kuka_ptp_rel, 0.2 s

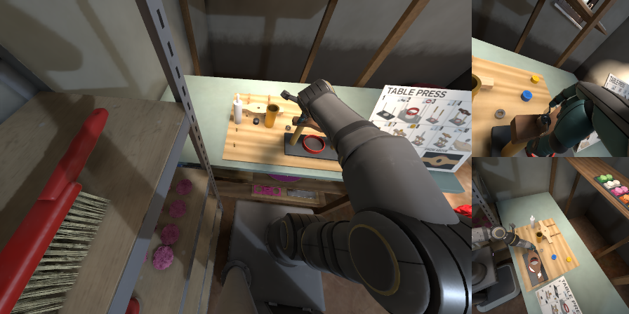R joints -4 -16 1 124 -40 41 75, 447 -31 983, 19 4 -98, 72 -69 11, 41, tips 12 3 104, 13 75 105, 5 37 62. Torso joints 437. Base. Camera 6 167 1393, 51 6 -86, 12 -99 0

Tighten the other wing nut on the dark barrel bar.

PTP_REL {A1 -7.36, A2 -1.58, A3 -11.24, A4 0.80, A5 10.53, A6 -6.45, A7 -25.31}
GRIP(40.3)
